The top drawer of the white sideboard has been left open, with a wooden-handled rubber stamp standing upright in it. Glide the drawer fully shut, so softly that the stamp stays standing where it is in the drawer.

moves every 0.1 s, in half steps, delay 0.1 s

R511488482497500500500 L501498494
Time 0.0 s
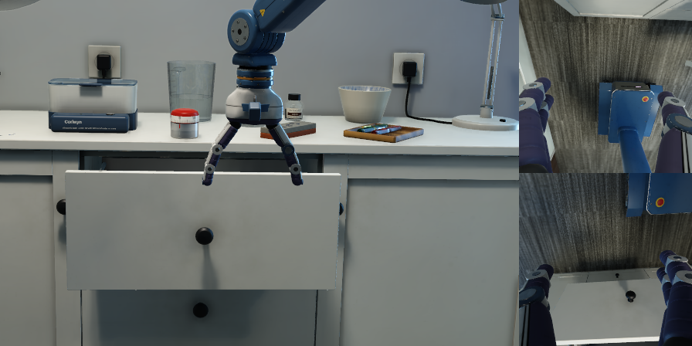C512 R500571588500600500400500493126t500425646i512574647m488574647e538464532 L338571630500600500600500507126t500575645i512426647m488426647e341439590

R508494484500492497500 L500498497
R499496496508480494500 L499500498
R498500504513466490500
R496506505513456490500
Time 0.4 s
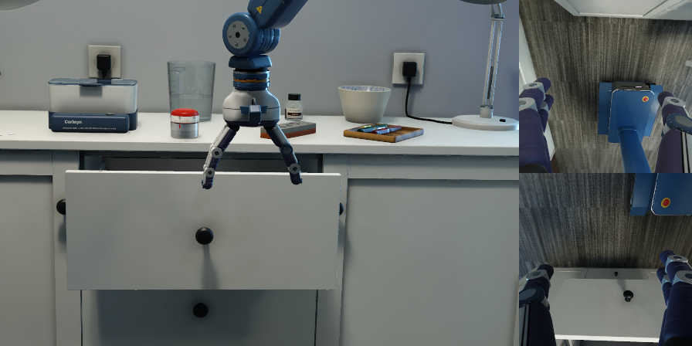C512 R499573590505600505402506479126t500425646i512574647m488574647e534451548 L338572630500600500600500507126t500575645i512426647m488426647e341439590

R493514510510448490500
R487520520509442488500
R479526528505436486500
R477530532501436482500
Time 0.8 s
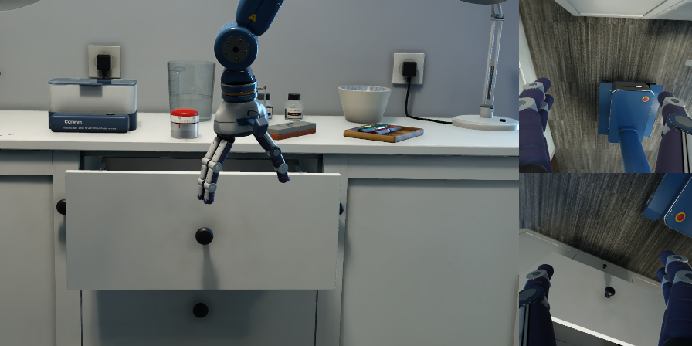C512 R495578596509599515420516441126t500425646i512574647m488574647e518445572 L338572630500600500600500507126t500575645i512426647m488426647e341439590

R475534536503438478500
R473538537508438477500
R470540537512440476500
R469542538516444478500
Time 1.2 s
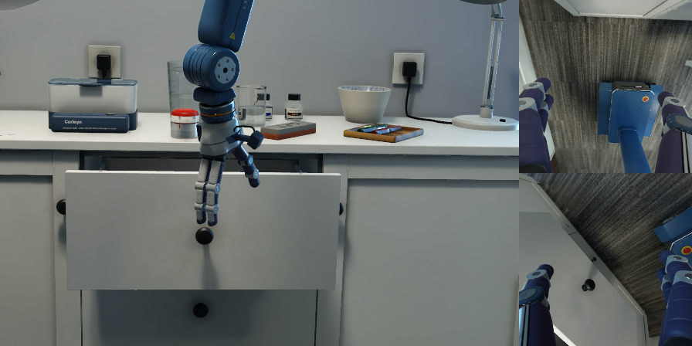C512 R489587605517595525459530414126t500425646i512574647m488574647e492451592 L338572630500600500600500507126t500575645i512426647m488426647e341439590

R469544538520448480500
R469542535523452481500
R471540531524456482500
R474536529524462485500
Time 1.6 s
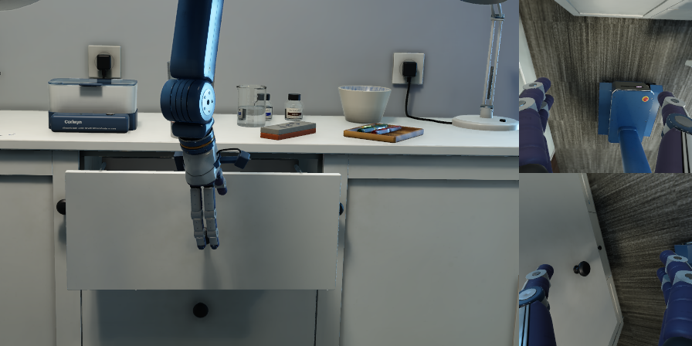C512 R482596613517588545497546411126t500425646i512574647m488574647e476465598 L338572630500600500600500507126t500575645i512426647m488426647e341439590

R479532525523468488500
R481524519520476490500
R490514510512486493500
R497504502
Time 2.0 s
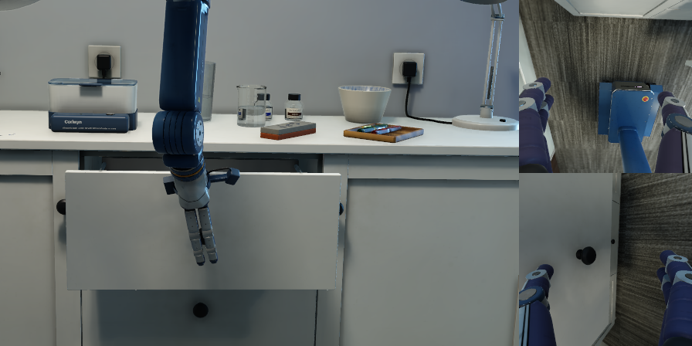C512 R477602618514579559516557420126t500425646i512574647m488574647e470476598 L338572630500600500600500507126t500575645i512426647m488426647e341439590

hold
hold
hold
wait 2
R504498495
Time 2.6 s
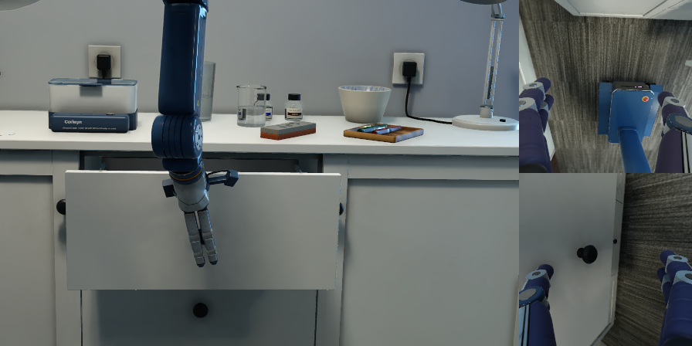C512 R477602619514579560517557420126t500425646i512574647m488574647e470476598 L338572630500600500600500507126t500575645i512426647m488426647e341439590

hold
hold
R502498499
R501498504502498499500
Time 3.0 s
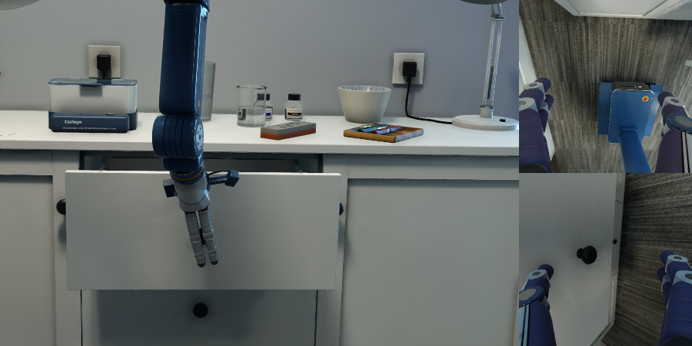C512 R478602618514579560517557420126t500425646i512574647m488574647e471476598 L338572630500600500600500507126t500575645i512426647m488426647e341439590

R500498510
R500498513
R499498516501500502500
R498500521
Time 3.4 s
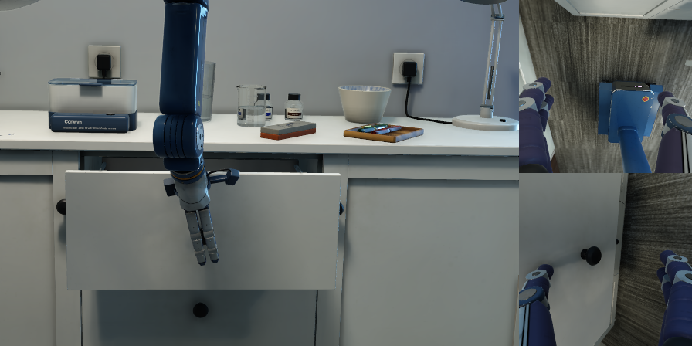C512 R477602621513579560517558420126t500426646i512574647m488574647e470476598 L338572630500600500600500507126t500575645i512426647m488426647e341439590

R499500528
R499502548502498499500
R499504566t500495498
R497506577499498498500t500493497
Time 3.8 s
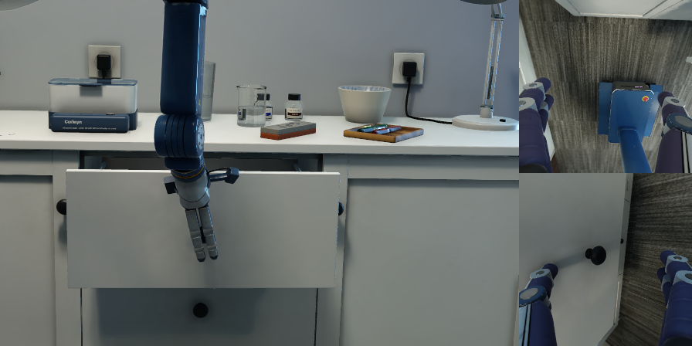C512 R477601628512577563518561422126t500430647i512574647m488574647e470476598 L338571630500600500600500507126t500575645i512426647m488426647e341439590

R495504588500498500500t500492497
R496504592t500492497
R495502594499498498500t500491497
R496500595500498500500
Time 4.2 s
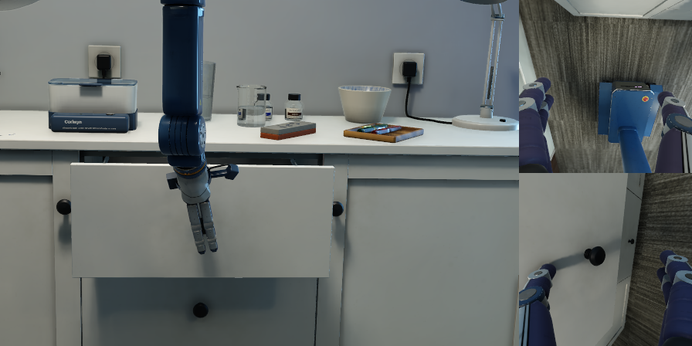C512 R476602645511575565519562424126t500428647i512574647m488574647e467477598 L338571630500600500600500507126t500575645i512426647m488426647e341439590

R494500596500498500500t500491497
R495498594500498497500t500491496
R495496588502498499500t500491496
R496494578t500491495
